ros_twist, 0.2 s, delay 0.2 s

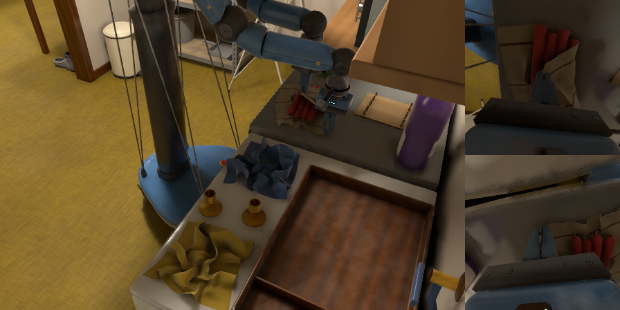R 600 -141 880, 0 0 -100, -100 1 0, 7. L 471 9 902, 0 0 -100, 100 -1 0, 2. Base. Camera 757 -1108 1610, -33 66 -67, 89 45 0

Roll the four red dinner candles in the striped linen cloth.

right_twist: {linear: {x: 0.000, y: 0.000, z: 0.000}, angular: {x: 0.00, y: 0.00, z: 0.00}}
right_gripper: {position: 0.004}
left_twist: {linear: {x: 0.025, y: 0.010, z: 0.049}, angular: {x: -0.01, y: -0.01, z: 0.14}}
left_gripper: {position: 0.003}
cmd_vel: {linear: {x: 0.000, y: 0.000}, angular: {z: 0.00}}
